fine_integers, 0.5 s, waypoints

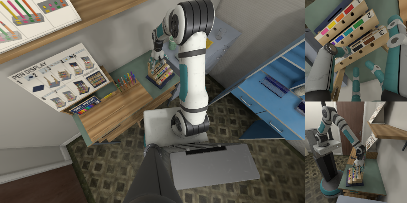R 618 70 1000, -1 -1 -100, 75 66 -1, 49, tips 0 -33 147, 99 -33 139, 19 26 146, -19 26 147, -101 -33 139. Base. Camera -2 181 1706, 36 -4 -93, -11 -99 0
61824,7027,100010,-12895,-28634,230,4909,0,-3301,14684,9925,-3321,13944,1879,2623,14645,-1900,2619,14717,-10052,-3342,13888,0,0,0

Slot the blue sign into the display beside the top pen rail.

61878,7055,101051,-12890,-28627,240,4085,0,-2701,14684,11265,-3691,12903,1612,2263,14649,-1544,2095,14620,-11152,-3642,12988,-2,7,-1
